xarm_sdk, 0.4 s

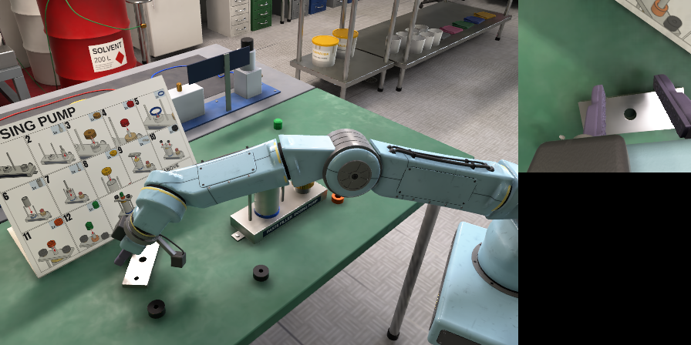R 765 422 40, 50 26 -83, 46 -89 0, 51. Base. Camera 241 816 693, 38 -71 -59, -88 -48 0
arm.set_servo_cartesian([765.0, 422.4, 39.8, 180.0, -34.0, 27.2])
arm.set_gripper_position(600)
base.move(0.0, 0.0, 0.0)

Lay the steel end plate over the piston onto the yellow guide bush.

arm.set_servo_cartesian([765.7, 423.2, 26.1, 180.0, -34.5, 26.2])
base.move(0.0, -0.1, 0.0)
